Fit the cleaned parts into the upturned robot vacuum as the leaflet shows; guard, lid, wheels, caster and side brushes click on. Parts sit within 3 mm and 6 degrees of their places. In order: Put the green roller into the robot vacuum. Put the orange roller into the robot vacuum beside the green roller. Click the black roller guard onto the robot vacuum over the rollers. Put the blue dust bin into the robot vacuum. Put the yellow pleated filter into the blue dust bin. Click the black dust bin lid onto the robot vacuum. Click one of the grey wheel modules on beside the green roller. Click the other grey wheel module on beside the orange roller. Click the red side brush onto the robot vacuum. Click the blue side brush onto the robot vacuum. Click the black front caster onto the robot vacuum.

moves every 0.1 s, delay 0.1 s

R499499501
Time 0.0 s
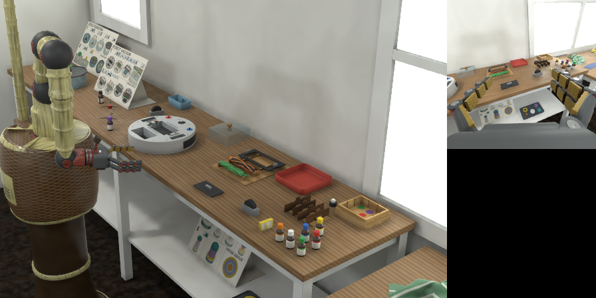C524 R416778846594514532531505405132e354665815

B503500500
B509501500
B518502500
B526502500
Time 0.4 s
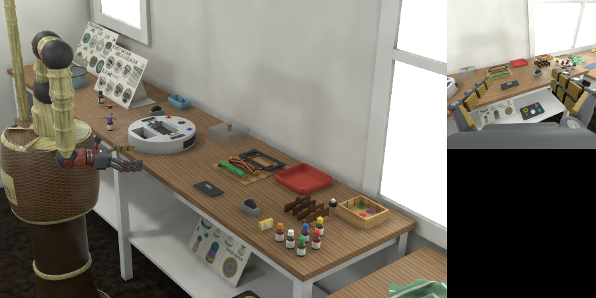C524 R418778847594513532531505405132e357665817

R503499504 B533503500
B540503500
B544504500
B546504500
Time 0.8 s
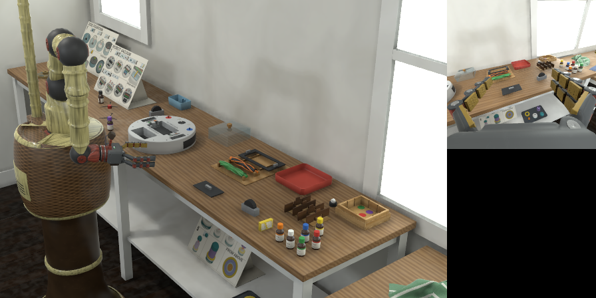C524 R432778858594514532531505405132e370665827

B546504500
B544503501
B540503501
B535503500
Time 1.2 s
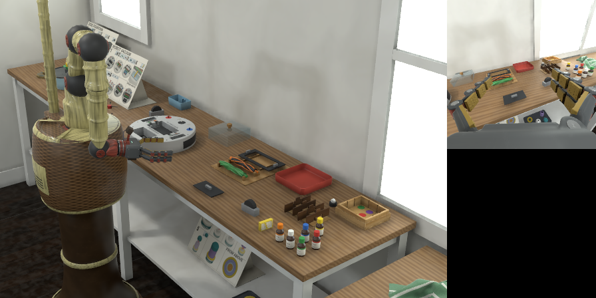C524 R447778870594514532532505405132e385665839

B529503500
B520502500
B511501500
hold
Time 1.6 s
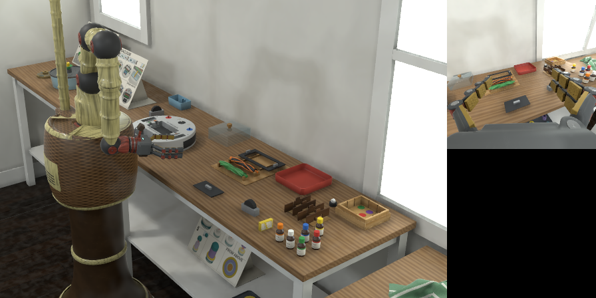C524 R454778876594514532531505405132e392665844

hold
hold
hold
hold
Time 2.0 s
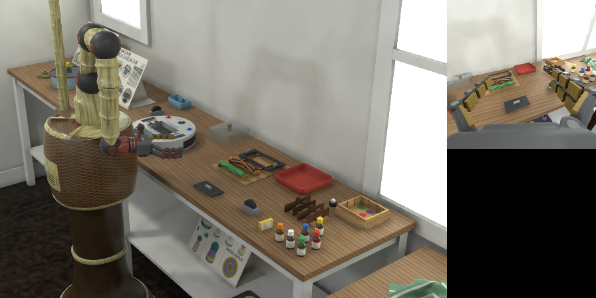C524 R454778875594514532532505405132e392665845

R501499503499498501500
R503500505499496503460
R506500508498493505460
R509501512496489506460
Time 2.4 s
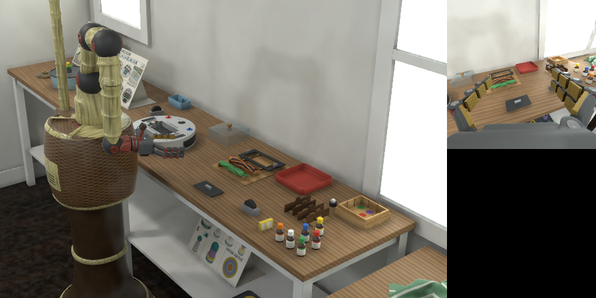C524 R456779877591518537537505407132e394662847

R512502515495486508500
R514503517495485509460
R514503517494485509460
R514503517493485509460
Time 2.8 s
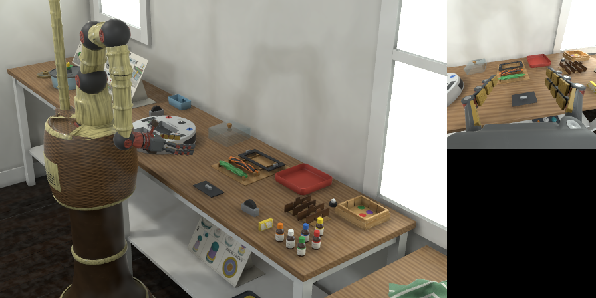C524 R462781884578532554556504417104e402655855

R513502517493484508460
R513502517493484508460
R513503517492485507465
R513504517491485507500
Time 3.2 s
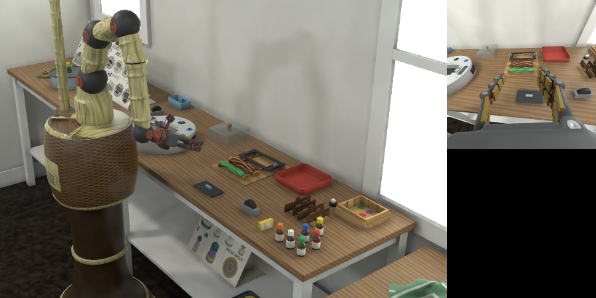C524 R468783892559547566573504432067e410649864

R513504517491485506500
R513504516491485506500
R513505516490485505500
R513505516490485505500
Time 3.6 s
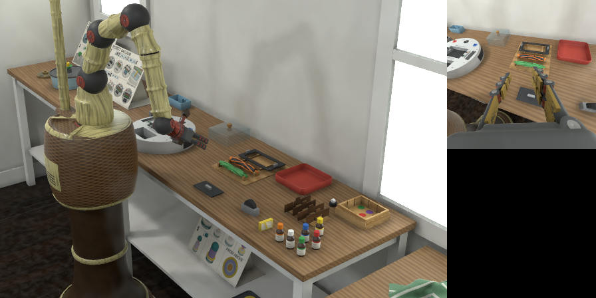C524 R474786899538561570587503450051e418646873

R513506517490485504500
R514506517490485503500
R514507517489485503500
R514507516489485503500
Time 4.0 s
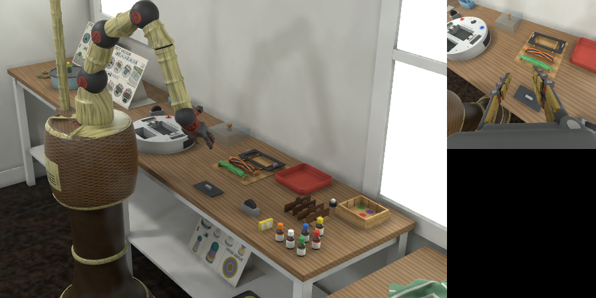C524 R481789906519573566596502471051e426645883

R513508517489485502500
R514508517489485501500
R514509517489485500500
R514509517489485500500
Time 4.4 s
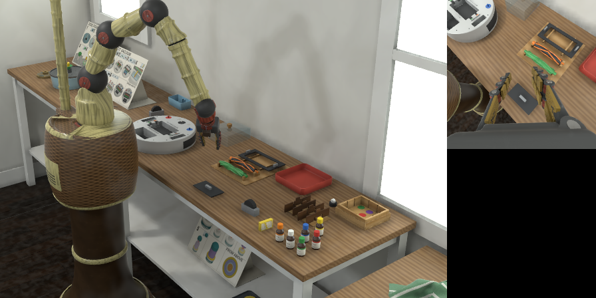C524 R487794913503583555600501493051e433647893

R514510516488486499500
R515510516488486499500
R514510517489485498500
R515511517489485497500
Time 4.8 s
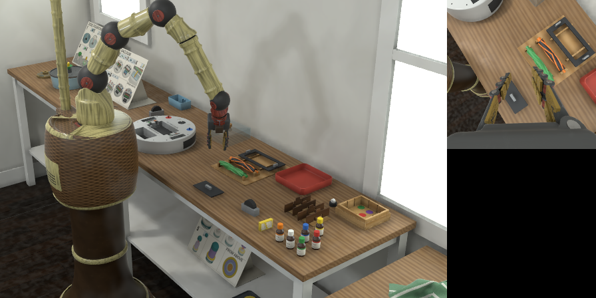C524 R494799920493591540599501516051e440649903

R515512517489485497500
R515512517489485496500
R515513517489486495500
R515513517489486495500
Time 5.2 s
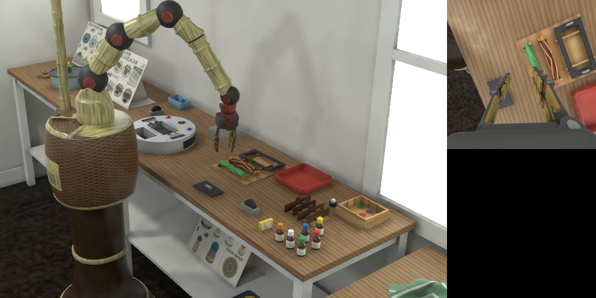C524 R501806927490597522593500537051e445653914

R516513517489485494500
R515513517490486494500
R514512516491487494500
R512510514492488494500
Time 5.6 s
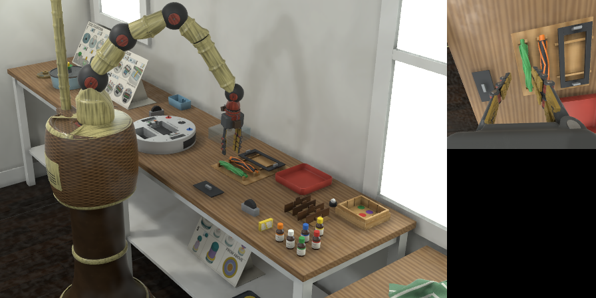C524 R509813935496600505582501558051e449658925

R509506510494491495500
R504503507497495497500
R501501503499498498500
hold
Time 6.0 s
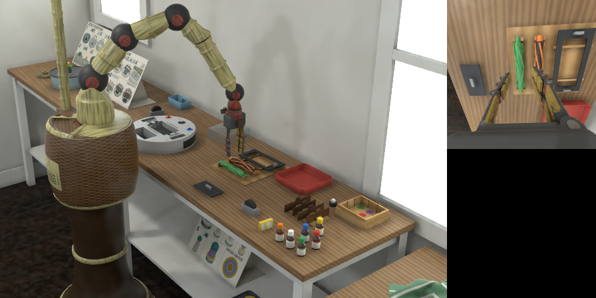C524 R511815938500600500577500563051e450660929

hold
hold
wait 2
R498497501
R497497501
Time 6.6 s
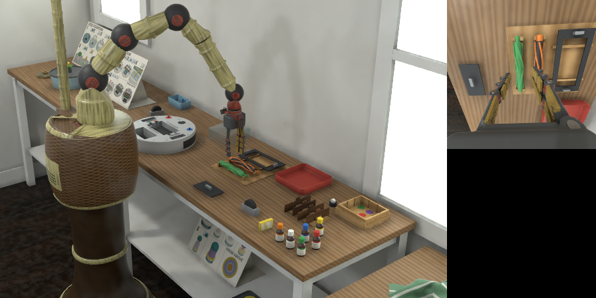C524 R511815938500600500577500563051e450660929

hold
R498498500
hold
hold
R498504500
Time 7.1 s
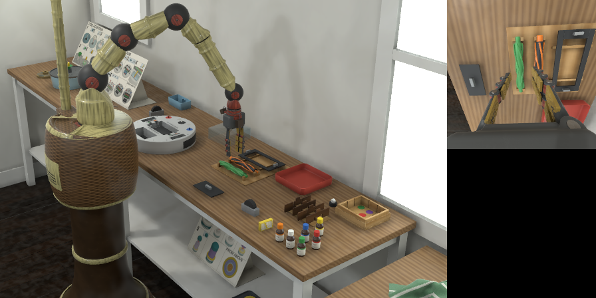C524 R511814938500600500577500563051e449660929

R498512499
R497521497
R497527497
R497529497
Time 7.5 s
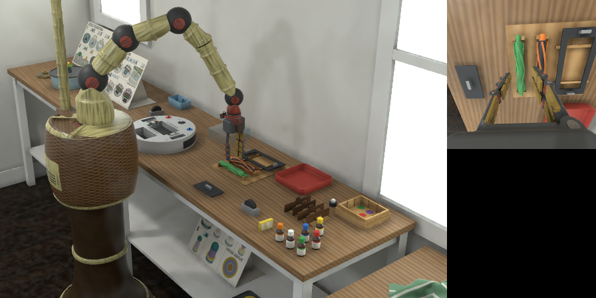C524 R510825937500600500577500563051e453666929

R498524498
R498516499
R498509500
hold
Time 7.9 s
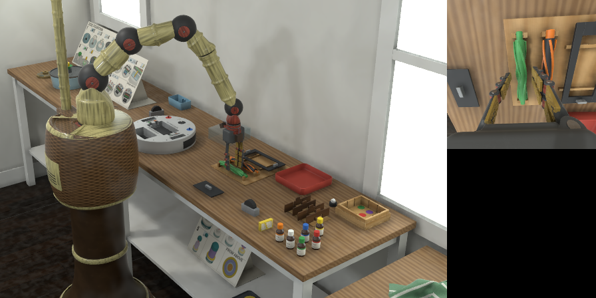C524 R510832936500600500577500563051e456672929

hold
hold
R499499500500500500466
hold
hold
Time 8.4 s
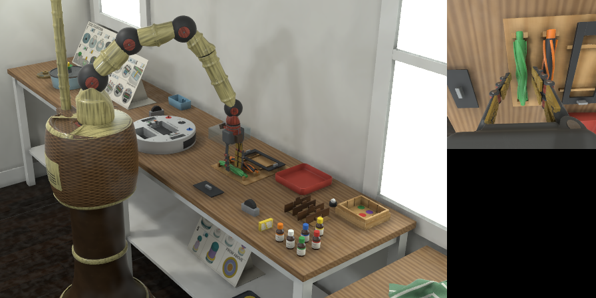C524 R510832936500600500577500563050e457672929

hold
hold
hold
hold
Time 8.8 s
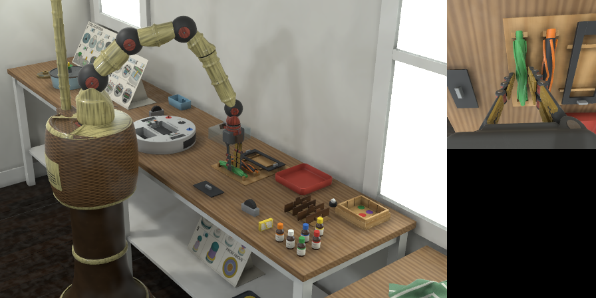C524 R510832936500600500577500563028e457672929

hold
hold
hold
hold
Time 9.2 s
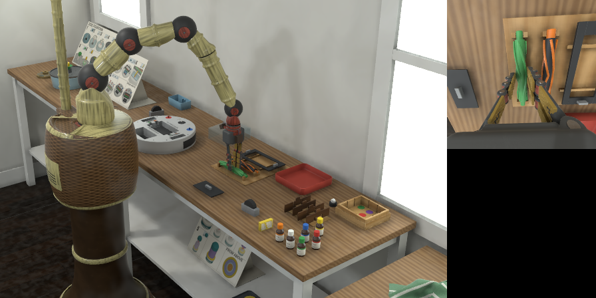C524 R510832936500600500577500563028e457672929

hold
R498494501
R498489501
R496482502
R493477505
R487475513499501500500
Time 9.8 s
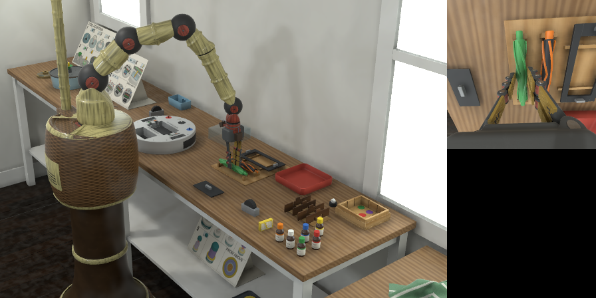C524 R510827937500600500577500563028e454667929

R480475520499502500500
R472476528500502500500
R467478532501502501500
R465480535501502501500
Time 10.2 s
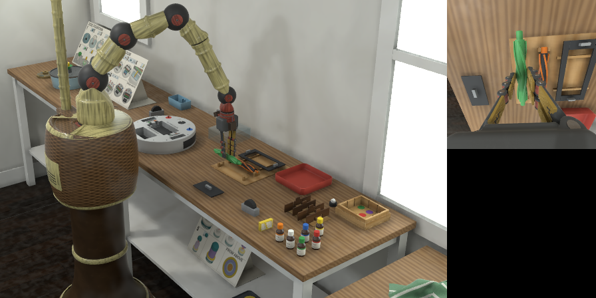C524 R500817946501600500579500561028e445657936

R465482535500502501500
R464485536500502501500
R464488537501502501500
R463493537
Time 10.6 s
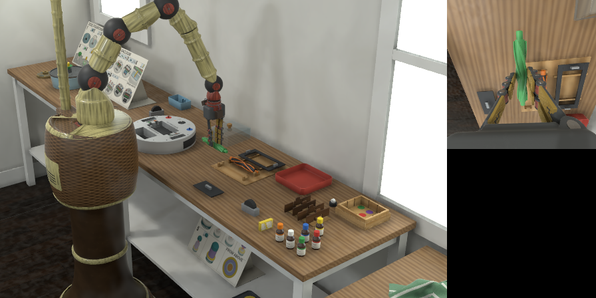C524 R485811961500600499581500559028e435649945

R462496537
R462497537
R463495538
R463495538
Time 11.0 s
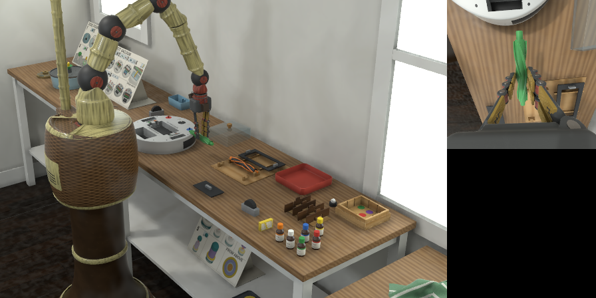C524 R469809977500600499581500558028e426646955

R462496537
R462497537
R462498537
R463499537
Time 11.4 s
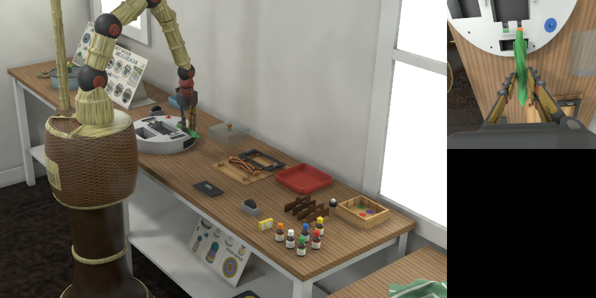C524 R451808995501600499581500558028e416644965

R463501537501499501500
R463502537
R463503537
R463503536
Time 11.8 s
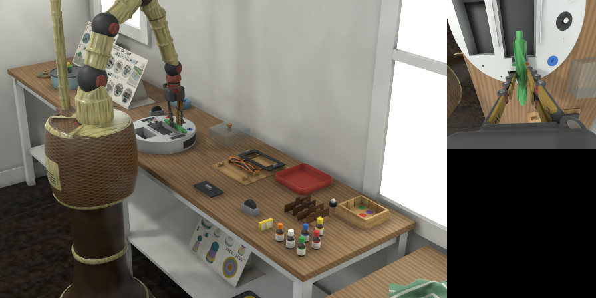C524 R435810999501600499581500559028e407645976

R464504535501499501500
R468504531
R474505526
R482503518
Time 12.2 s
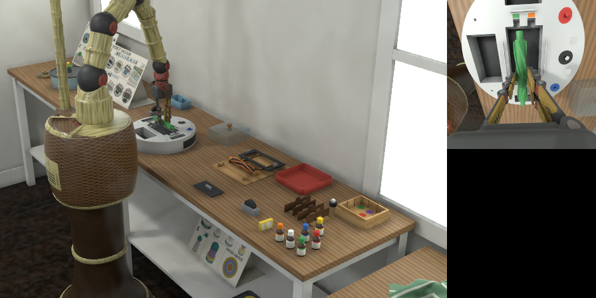C524 R421812999500600499580501560028e399648985

R490502510
R496500503
hold
R500498499501500500500
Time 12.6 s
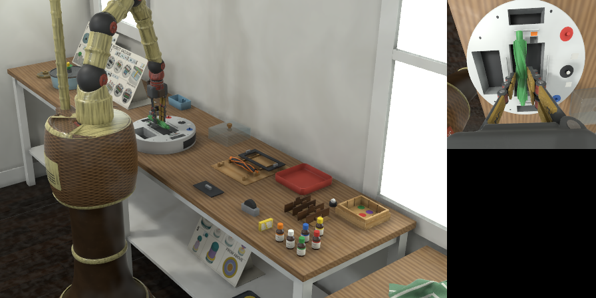C524 R418813999500600499580501560028e397649986

hold
hold
hold
hold
R500498498
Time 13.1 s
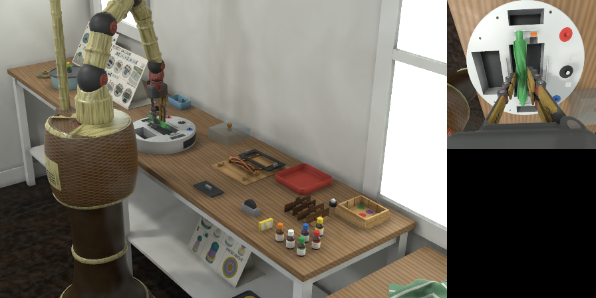C524 R418813999500600500580500560028e397649986

R501498497
R501498497
hold
hold
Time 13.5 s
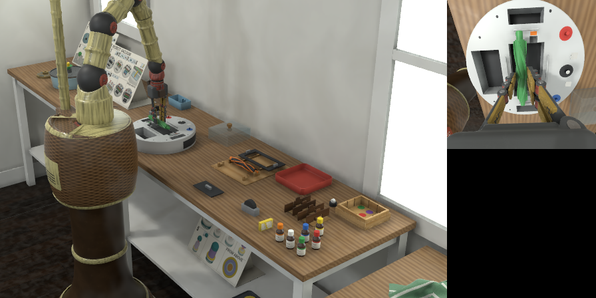C524 R419813999500600500580500560028e398649986

hold
R500501497
R501504495
R502505493
R502505494
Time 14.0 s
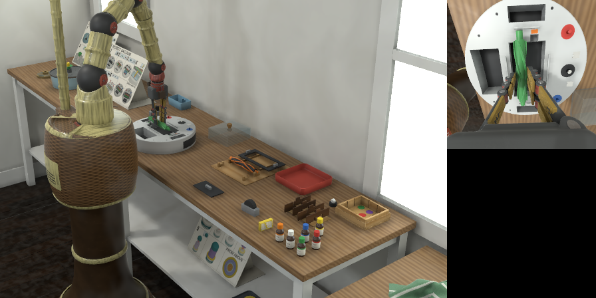C524 R419815999500600500580500560028e399650987

R501506496499500499500
R500508498
R499507499
R499505499
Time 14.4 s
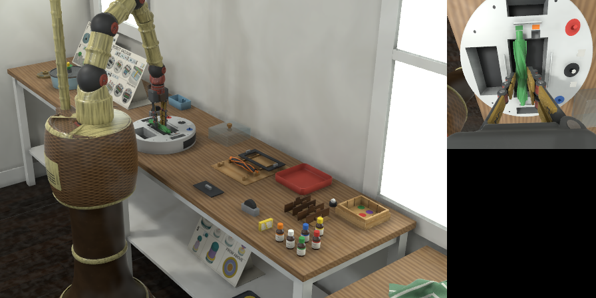C524 R419819999501600499580500560028e399653989

R500502499501500500500
R500502498
R500502498
R500503499
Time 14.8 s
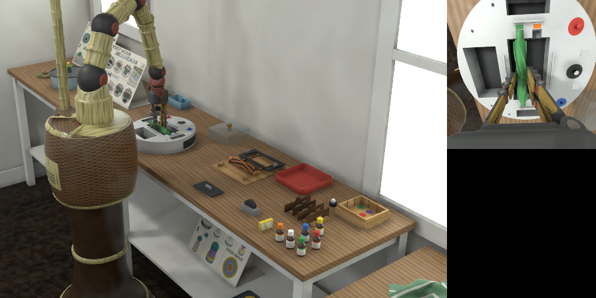C524 R419821999500600499580500560028e400654989

hold
hold
hold
hold
R500498498500500500510
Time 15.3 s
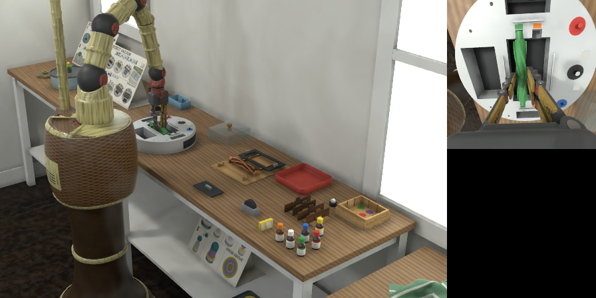C524 R419821999500600499580500560028e400655990

R500498498500500500505
hold
hold
hold
hold
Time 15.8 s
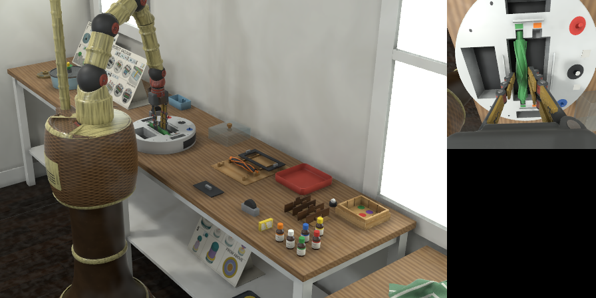C524 R420821999500600499580500560033e400655990

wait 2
R499496499
R499493499
R500486499
R502481497
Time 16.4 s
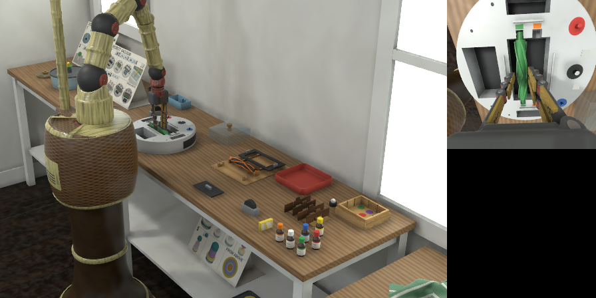C524 R419820999500600499580500560033e400653988

R508478492
R515479485500501500518
R526481479
R534486472500501500500
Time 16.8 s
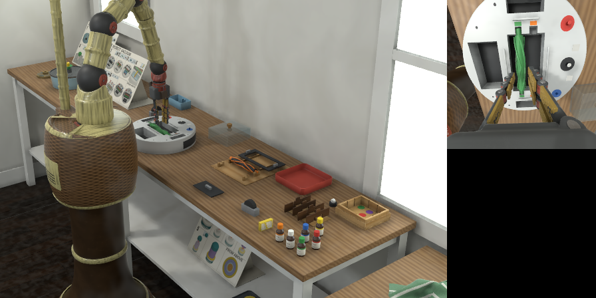C524 R426810999501600500581499559033e401647981

R539490467
R541491466499502500500
R542492466
R542493465
